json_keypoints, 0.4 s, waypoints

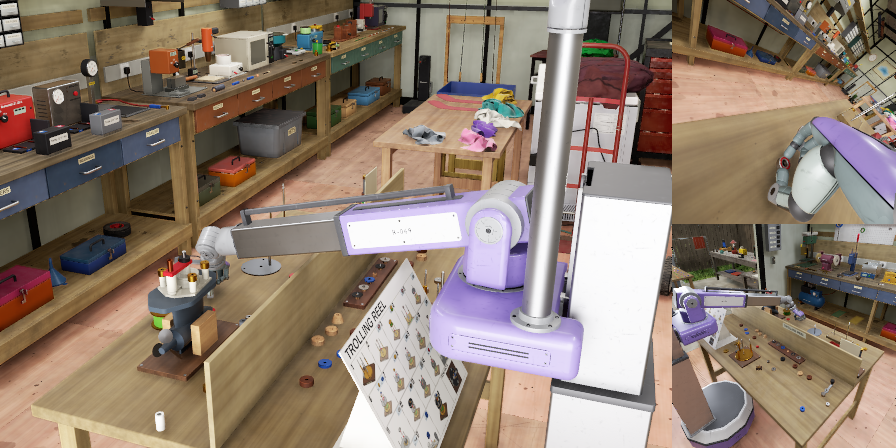R 849 -183 0, 0 0 -100, 50 -87 0, 1, tips 17 32 103, 18 63 105, 7 34 79, -8 30 71, -18 31 64. Base. Camera -123 1385 907, 33 -87 -36, -93 -36 0
{"arm": {"points": [848.5, -183.0, 119.5, 843.5, -174.2, -0.5, 854.0, -192.4, -0.5], "thumb": [17.3, 32.4, 103.4], "index": [18.1, 63.2, 104.6], "middle": [6.6, 33.8, 78.7], "ring": [-8.2, 29.6, 71.3], "little": [-17.6, 30.9, 63.7]}, "base": [0.0, 0.0, 0.000]}

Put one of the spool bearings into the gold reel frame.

{"arm": {"points": [848.3, -182.4, 226.9, 843.5, -173.9, 106.8, 853.6, -191.5, 106.9], "thumb": [17.4, 34.1, 102.6], "index": [18.2, 61.5, 104.1], "middle": [6.5, 33.8, 78.4], "ring": [-8.2, 29.6, 69.5], "little": [-17.0, 30.9, 64.6]}}
